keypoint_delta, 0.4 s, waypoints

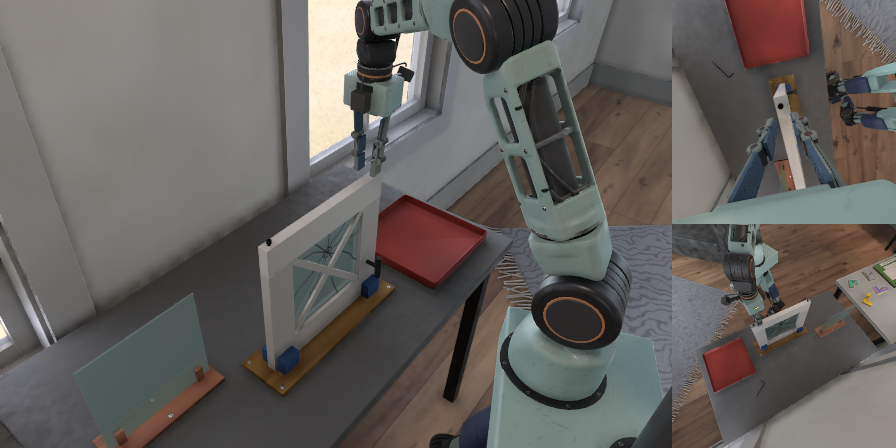R 76 560 934, -1 100 0, 81 1 -59, 27. Base. Camera 934, 1 61 79, 100 -2 0

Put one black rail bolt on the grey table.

R511500513502501503500501500 B500500500
